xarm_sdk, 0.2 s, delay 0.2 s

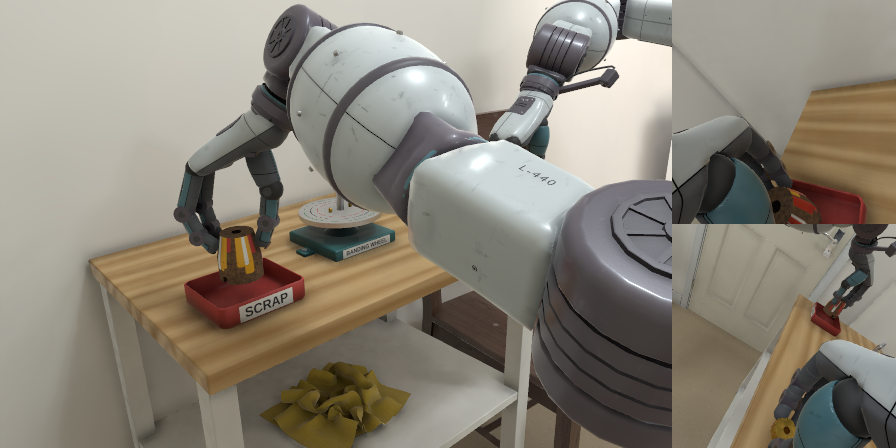R 525 9 63, 1 1 -100, 43 90 1, 19, tips 22 39 153, 30 79 154, 6 78 154. L 791 420 97, 0 0 -100, -92 -38 0, 42, tips 22 -26 153, 30 -88 154, 5 -89 155. Camera 335 946 347, 47 -81 -34, -87 -49 -5
right.set_servo_cartesian([524.9, 9.0, 63.4, 179.4, 0.2, 154.4])
right.set_gripper_position(137)
right.move_thumb(22.2, 38.7, 152.7)
right.move_index(29.7, 78.8, 154.2)
right.move_middle(6.0, 77.9, 153.9)
left.set_servo_cartesian([790.9, 419.8, 96.7, 179.9, 0.1, -67.5])
left.set_gripper_position(297)
left.move_thumb(21.6, -26.3, 152.9)
left.move_index(29.9, -87.7, 154.4)
left.move_middle(5.5, -89.0, 154.5)

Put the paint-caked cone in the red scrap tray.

right.set_gripper_position(31)
right.move_thumb(23.6, 51.9, 149.2)
right.move_index(29.4, 69.3, 151.4)
right.move_middle(6.4, 74.8, 152.8)
left.set_servo_cartesian([792.8, 418.1, 69.3, 179.5, -0.1, -67.5])
left.set_gripper_position(190)
left.move_thumb(22.5, -42.2, 149.9)
left.move_index(29.9, -77.2, 152.4)
left.move_middle(6.5, -83.8, 153.1)
